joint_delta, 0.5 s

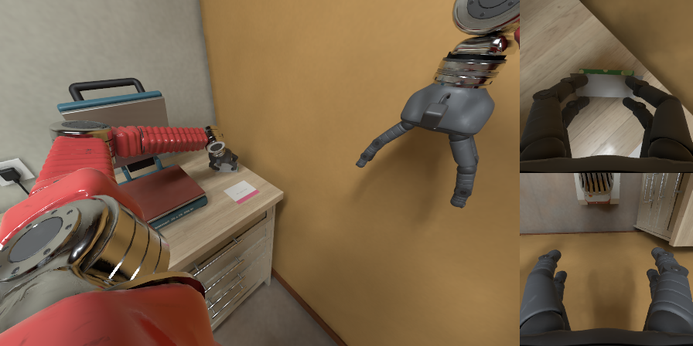R joints 102 -3 -66 73 93 -115 -12, 464 85 1227, 0 0 -100, 0 100 0, 126, tips 18 -74 147, 18 74 147, -18 74 147, -18 -74 147. L joints 108 92 -122 94 57 -54 153, 452 713 950, 39 41 -83, 73 -69 0, 53, tips 19 34 146, 18 -34 147, -18 -35 147, -18 35 147. Torso joints 479. Camera 84 65 1420, 55 60 -58, 74 -67 0

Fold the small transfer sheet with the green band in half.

L481394510291784436281501t500500500i500499500m500500500r500500500
